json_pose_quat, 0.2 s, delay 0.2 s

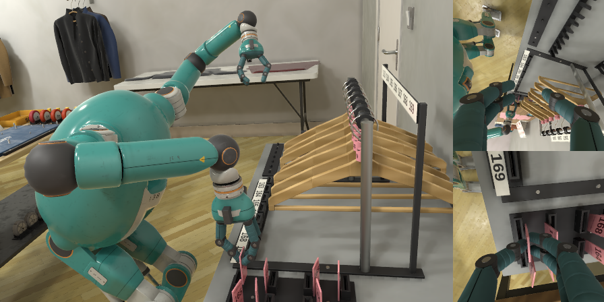R 481 -340 53, 9 0 -100, 100 -1 9, 0, tips 0 -9 145, 12 7 147, -12 7 146. L 391 357 305, 16 -52 -84, 95 32 -1, 42, tips 0 30 145, 12 -29 147, -12 -29 146. Base. Camera 686 -1037 547, -28 90 -33, 96 26 -10
{"right": {"position": [0.481, -0.340, 0.053], "rotation": [0.033, 0.710, 0.703, 0.031], "gripper": 0.000, "thumb": [0.000, -0.009, 0.145], "index": [0.012, 0.007, 0.147], "middle": [-0.012, 0.007, 0.146]}, "left": {"position": [0.391, 0.357, 0.305], "rotation": [0.227, 0.560, 0.779, -0.169], "gripper": 0.042, "thumb": [0.000, 0.030, 0.145], "index": [0.012, -0.029, 0.147], "middle": [-0.012, -0.029, 0.146]}, "base": [0.000, 0.000, 0.000]}

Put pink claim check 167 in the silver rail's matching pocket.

{"right": {"position": [0.456, -0.275, 0.084], "rotation": [0.034, 0.698, 0.714, 0.033], "thumb": [0.000, 0.001, 0.141], "index": [0.012, -0.002, 0.143], "middle": [-0.012, -0.002, 0.143]}, "left": {"gripper": 0.041, "index": [0.012, -0.028, 0.147]}}
